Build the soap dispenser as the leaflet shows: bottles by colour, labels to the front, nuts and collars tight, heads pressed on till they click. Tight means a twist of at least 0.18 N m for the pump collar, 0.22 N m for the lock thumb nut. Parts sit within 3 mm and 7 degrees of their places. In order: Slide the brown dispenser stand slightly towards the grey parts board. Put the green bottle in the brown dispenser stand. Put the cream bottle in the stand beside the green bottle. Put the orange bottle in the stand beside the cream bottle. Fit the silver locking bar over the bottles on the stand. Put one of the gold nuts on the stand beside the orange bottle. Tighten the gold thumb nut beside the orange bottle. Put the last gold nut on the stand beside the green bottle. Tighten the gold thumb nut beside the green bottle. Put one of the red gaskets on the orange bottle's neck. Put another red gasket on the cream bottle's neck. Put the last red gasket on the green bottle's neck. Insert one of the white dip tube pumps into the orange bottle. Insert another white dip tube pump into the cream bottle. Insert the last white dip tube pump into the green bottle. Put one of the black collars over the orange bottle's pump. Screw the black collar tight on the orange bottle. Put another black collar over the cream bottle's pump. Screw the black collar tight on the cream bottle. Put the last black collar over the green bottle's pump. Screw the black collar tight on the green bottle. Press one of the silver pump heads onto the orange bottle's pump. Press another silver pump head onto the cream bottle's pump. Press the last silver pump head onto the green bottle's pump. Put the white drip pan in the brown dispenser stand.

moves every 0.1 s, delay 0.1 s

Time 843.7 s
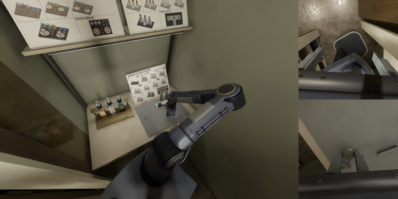C548 R537681367500600500488500599027e583576323 L399600195500600500480500598110e470547164 E455548

R446470512500519500500e475490524
R445472512500520500500e473492526
R443472512500520500500e469492527
R442472512500520500500e468495527
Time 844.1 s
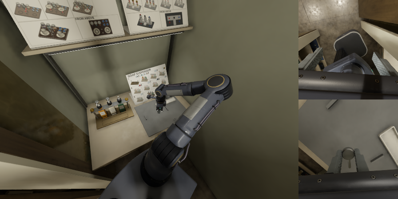C548 R516669371500600500514500599027e572571332 L399600195500600500480500598110e470547164 E455548

R443472512500520501500
R444473512500520501500
R444473512500520500500
R442472513500520500500e461502524
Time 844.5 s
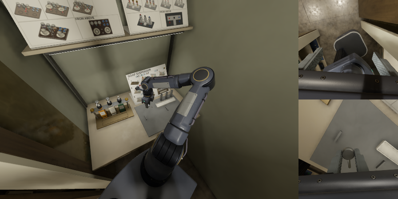C548 R493658376500600500541500591027e559569342 L399600195500600500480500598110e470547164 E455548

R442472513500520500500e460505523
R444472512500520500500e458505520
R444473512500520501500e456504517
R444473512500520501500e454505515
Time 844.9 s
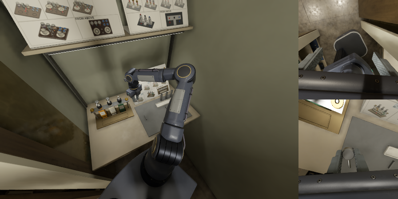C548 R466645382500600500568501573027e537570352 L399600195500600500480500598110e470547164 E455548

R445473512501520500500e451506513
R445472512501520500500e447507510
R450475511501518500500
R460480509500515500500
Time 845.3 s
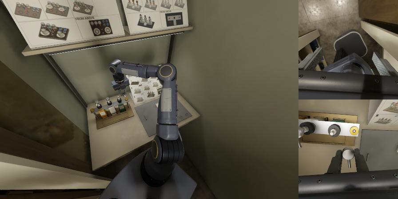C548 R444635386500600500586500552027e517573356 L399600195500600500480500598110e471547164 E455548

R471485506500510500500
R482490503501506501500
R493496501501503501500
R499498500
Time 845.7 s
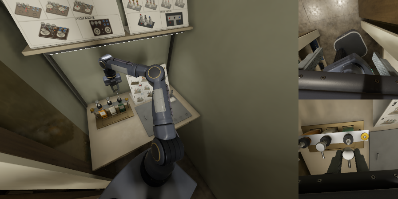C548 R435630388499600500591501542027e507574356 L399600195500600500480500598110e471547164 E455548

hold
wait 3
R502499499
hold
hold
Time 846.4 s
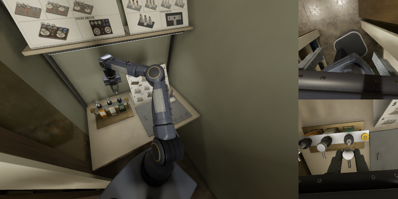C548 R435631388499600500591501542027e507574356 L399600195500600500480500598110e471547164 E455548

hold
R501505499
R502513498500500499500
R502521498
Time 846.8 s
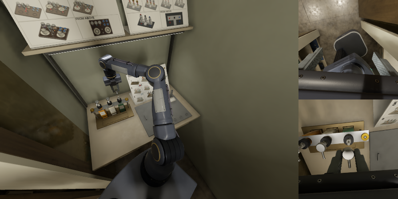C548 R436632388499600500591501542027e508574356 L399600195500600500480500598110e471547164 E455548

R501525498
R501521499e503511506
R501513499e502509505
R501508499e500505503
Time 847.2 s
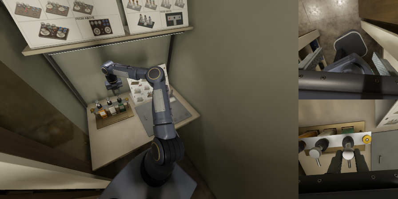C548 R436641388500600500591500542027e508577358 L399600195500600500480500598110e471547164 E455548

R500506499
R501505499
R501506500
R501507500
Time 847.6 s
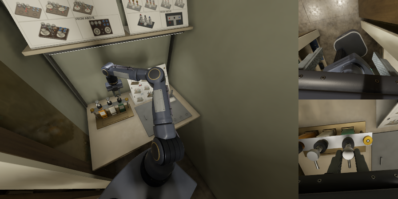C548 R436643388500600500591500542027e508579359 L399600195500600500480500598110e470547164 E455548

R501508499
R501509499
R501509500
hold
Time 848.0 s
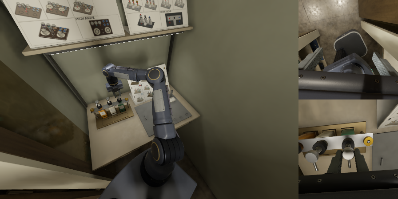C548 R436645388500600500591500542027e508579359 L399600195500600500480500598110e470547164 E455548

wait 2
R501504499
R501502499
R501499500
R501497500
hold
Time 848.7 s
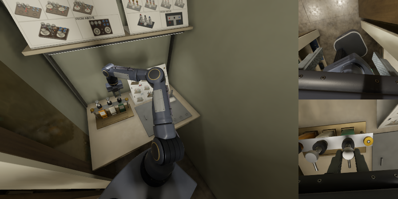C548 R436645388500600500591500542027e508579359 L399600195500600500480500598110e470547164 E455548

R501497499
hold
hold
R501497499500500500514
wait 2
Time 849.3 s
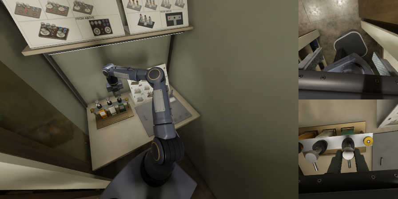C548 R436645387500600500591500542027e509579358 L399600195500600500480500598110e471547163 E455548

hold
hold
hold
R500499500
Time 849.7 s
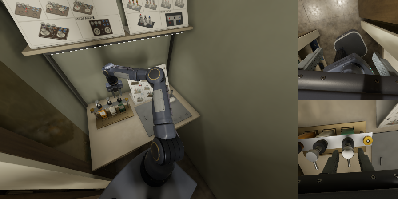C548 R436644388500600500591500542041e508579358 L399600195500600500480500598110e471547164 E455548

R500494500
R501488499
R506485500500498500500
R512488501500496500485
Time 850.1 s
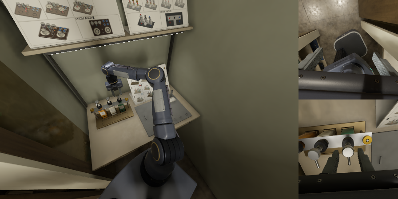C548 R436641388500600500591500542041e508578358 L399600195500600500480500598110e471547164 E455548

R525496504500491500500
R537504506500486500500e533497500
R549511508500481500500e543499500
R556515509500478500500e547500498
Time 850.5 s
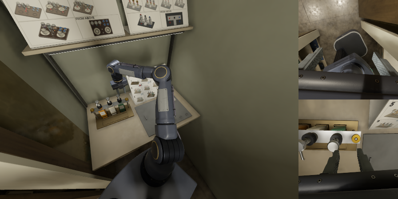C548 R447640390500600500583500555031e516575357 L399600195500600500480500598110e471547164 E455548

R558517509500477500500e547500495
R559518510500476500500e545502493
R559519510500476500500e543503491
R557519509500477500500e540504490
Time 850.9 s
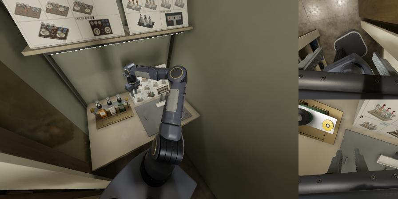C548 R470648395500600500561500579026e535576356 L399600195500600500480500598110e470547164 E455548

R558520510500477500500e539505489
R559519510500477500500e537507489
R557519510500477500500e534509488
R558519510500477500500e533510487
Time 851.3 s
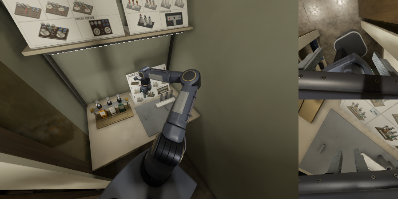C548 R497657400500600500528500596026e554579351 L399600195500600500480500598110e470547164 E455548

R558519510500476500500e531512487
R558519510500476500500e529513488
R557519510500477500500e526514488
R558519510500477500500e525515488
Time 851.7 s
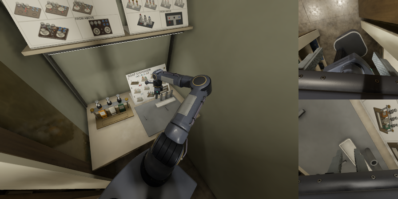C548 R517664404500600500499500600026e564583347 L399600195500600500480500598110e470547164 E455548

R557519510501477500500e523517489
R554519510501477500500e520517490
R550517508501479499500e516516492
R541513507500483499500e512515494
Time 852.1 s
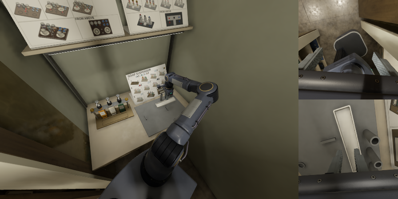C548 R540672409499600500467500595026e573590343 L399600195500600500480500598110e470547164 E455548

R529509505500488500500
R517505503500493500500
R508502500
R502500500501499499500
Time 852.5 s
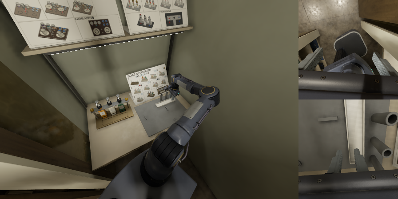C548 R551676411500600500453500588026e577595341 L399600195500600500480500598110e470547164 E455548

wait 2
R500499499500500500500
hold
R499502499
R498509499
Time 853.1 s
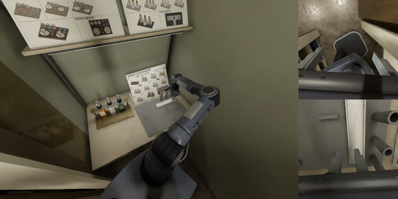C548 R552676411500600500453500588026e577595341 L399600195500600500480500598110e470547164 E455548

R498519500500501500500
R498528500
R499527499
R499521499e502515501
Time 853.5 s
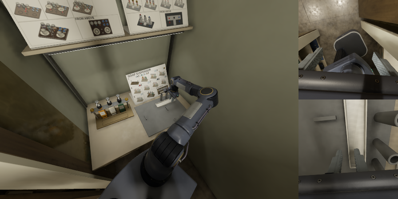C548 R551684412500600500454500589026e577598343 L399600195500600500480500598110e470547164 E455548

R499511499
hold
hold
R499499499500500500475
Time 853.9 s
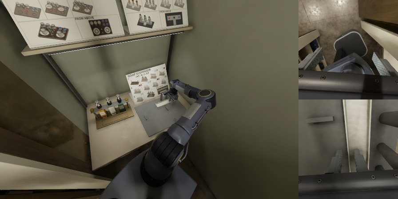C548 R551690411500600500454500589026e577603343 L399600195500600500480500598110e470547164 E455548

hold
hold
hold
hold
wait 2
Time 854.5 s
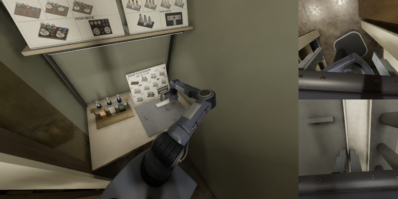C548 R551690411500600500454500589003e577603343 L399600195500600500480500598110e470547164 E455548

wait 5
R499498500
hold
hold
hold
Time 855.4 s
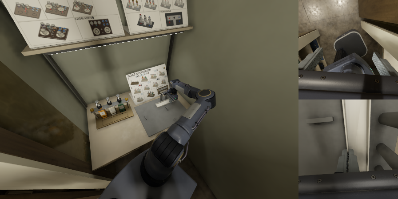C548 R551689411500600500454500589002e577602343 L399600195500600500480500598110e470547164 E455548

R500494499
R499489498
R496487496
R491489492
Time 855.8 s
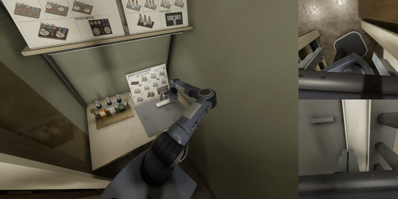C548 R551687411500600500454500589002e577601343 L399600195500600500480500598110e470547164 E455548

R481492485
R471494477
R460495469500501501500e500485495
R453495463e498485497
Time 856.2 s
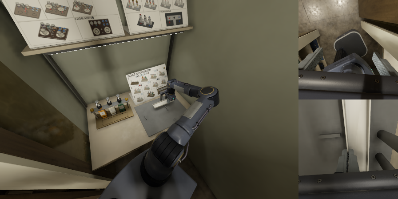C548 R539684402500600500454500589002e577594341 L399600195500600500480500598110e470547164 E455548

R449495462e493487502
R448495463499500500500e488487506
R445495465499501500500e483489511
R443494468e479494516
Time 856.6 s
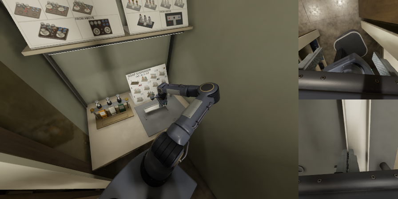C548 R519682387500600500455500589002e573589343 L399600195500600500480500598110e470547164 E455548

R440494471e474497520
R440495475e470501523
R438495479500501500500e464504526
R438495482e459508527
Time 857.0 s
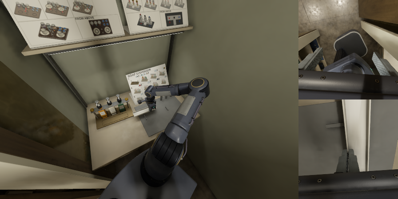C548 R498681378500600500456500590002e564588349 L399600195500600500480500598110e470547164 E455548

R437497483e455509526
R438499485e452512524
R437500485e449514522
R437501486e447513518
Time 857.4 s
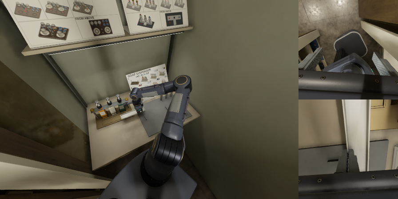C548 R472680371500600500456500590002e546592360 L399600195500600500480500598110e470547164 E455548

R438502486e445514514
R439503486e444514510
R447503488e451514506
R455503490500501501500e459513503
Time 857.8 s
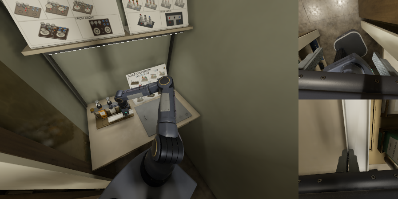C548 R447681365500600500456500590002e524597365 L399600195500600500480500598110e470547164 E455548

R470502493
R482501495
R493500497
R498499499
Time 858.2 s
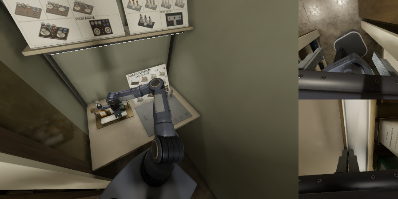C548 R436683362500600500457500590002e511601366 L399600195500600500480500598110e471547164 E455548

hold
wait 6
R502502500502500502500
R502505501504500503500
R503506502505500504500
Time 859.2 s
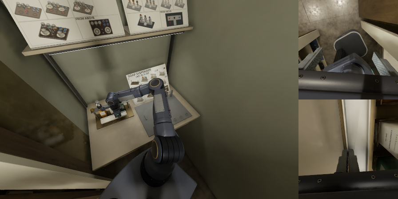C548 R436683362499600500457499590002e511601366 L399600195500600500480500598110e471547164 E455548

R502505502505500505500
R502504501
R501504499
R500503499
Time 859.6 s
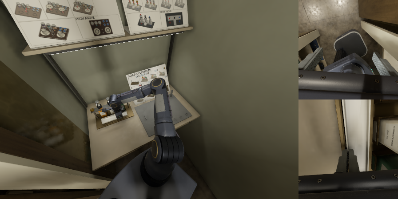C548 R436686363493600506458491590002e514601366 L399600195500600500480500598110e470547164 E455548

R500503499
hold
hold
R503499498
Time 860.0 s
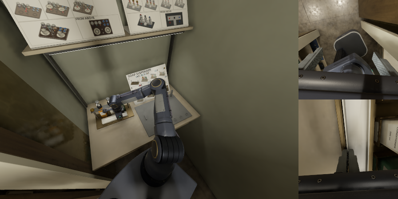C548 R436687363493600506458491590002e513602366 L399600195500600500480500598110e470547164 E455548

R505499498
R505499498
hold
R502501499498500497500
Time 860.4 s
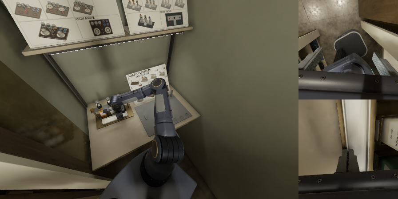C548 R437687363493600507457491590002e514601366 L399600195500600500480500598110e471547164 E455548

R501502499496500495500
R501504499495500494500
R500504499495500495500
hold
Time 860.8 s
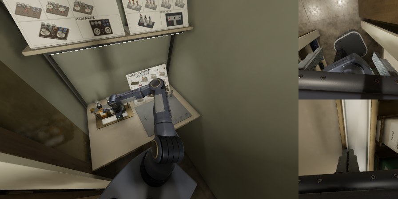C548 R437688363498600503457497590002e512603366 L399600195500600500480500598110e471547164 E455548

hold
hold
R501500499499500499514
R501500499499500499512
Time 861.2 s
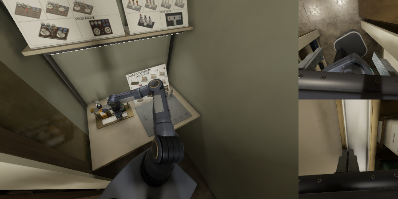C548 R437689363500600500457500590002e510604366 L399600195500600500480500598110e471547164 E455548

hold
hold
hold
hold
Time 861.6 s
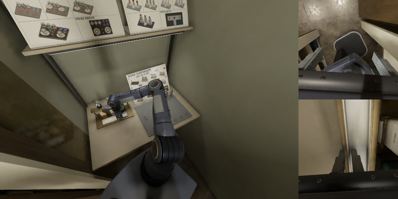C548 R437689363501600499457501590014e510604366 L399600195500600500480500598110e470547164 E455548

R501496500e501500500
R501491500e503499500
R503488500
R508488501
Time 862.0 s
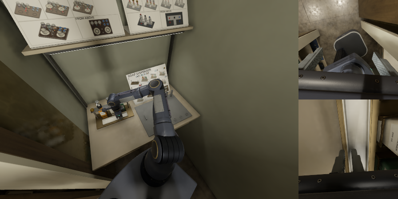C548 R437687363501600499457501590014e511603366 L399600195500600500480500598110e470547164 E455548

R518489503
R530488505
R541486507500500500540
R551483508500500500540e549482493
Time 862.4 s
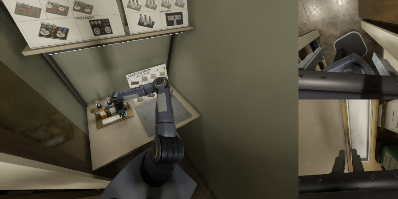C548 R446682365501600499457501590014e518599366 L399600195500600500480500598110e471547164 E455548

R555481508500500500540e553481489
R554481506500500500540e550479485
R544483501500500500540e540479484
R533485496500500500531e530483485
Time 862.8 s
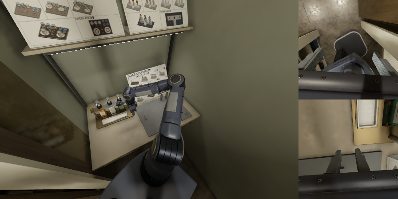C548 R467675368500600500457500590037e538591362 L399600195500600500480500598110e470547164 E455548

R526485490
R526483486
R523483485
R517487488
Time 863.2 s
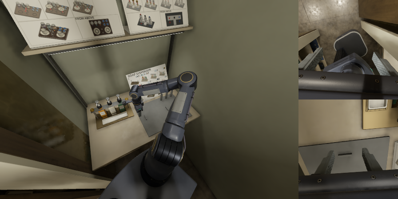C548 R478668364500600500457500590061e549583355 L399600195500600500480500598110e470547164 E455548

R509493493
R503497497
hold
hold
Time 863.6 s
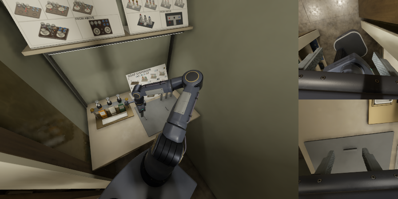C548 R482666362500600500457500590061e553578351 L399600195500600500480500598110e470547164 E455548

hold
hold
hold
hold
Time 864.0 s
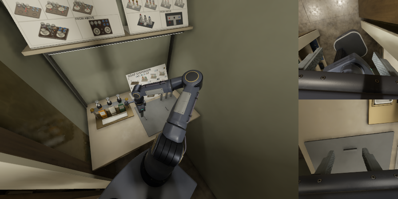C548 R481666362501600500457501590061e553578351 L399600195500600500480500598110e470547164 E455548

hold
hold
hold
hold
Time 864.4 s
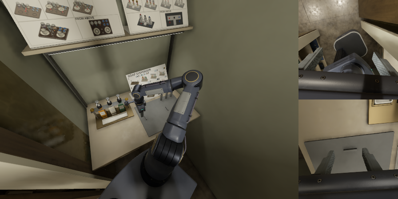C548 R481666362501600500457501590061e553578351 L399600195500600500480500598110e470547164 E455548

done
